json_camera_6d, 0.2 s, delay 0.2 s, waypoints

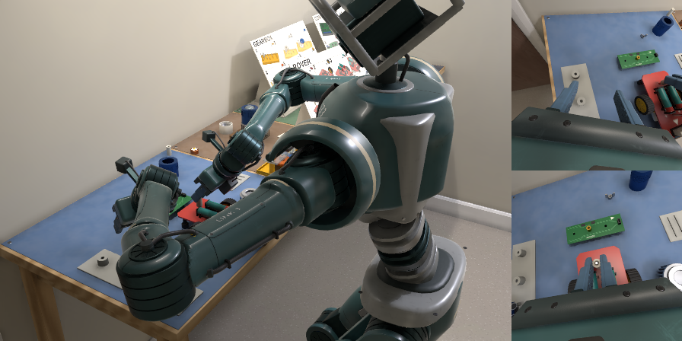R -137 59 1291, -54 53 65, 53 -39 75, 14. L -253 108 1116, -38 40 84, 83 -25 50, 66. Base. Camera 745, 0 -88 -47
{"right": {"position": [-0.137, 0.059, 1.291], "rotation": [-0.655, -0.753, 0.064, 0.527, -0.393, 0.754], "gripper": 0.014}, "left": {"position": [-0.253, 0.108, 1.116], "rotation": [-0.409, -0.883, 0.232, 0.830, -0.254, 0.496], "gripper": 0.066}, "base": [0.000, 0.000, 0.000]}

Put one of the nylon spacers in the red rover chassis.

{"right": {"position": [-0.137, 0.068, 1.295], "rotation": [-0.655, -0.753, 0.064, 0.526, -0.393, 0.754], "gripper": 0.007}, "left": {"position": [-0.254, 0.108, 1.116], "rotation": [-0.406, -0.883, 0.235, 0.832, -0.250, 0.496], "gripper": 0.066}, "base": [0.001, 0.000, 0.000]}
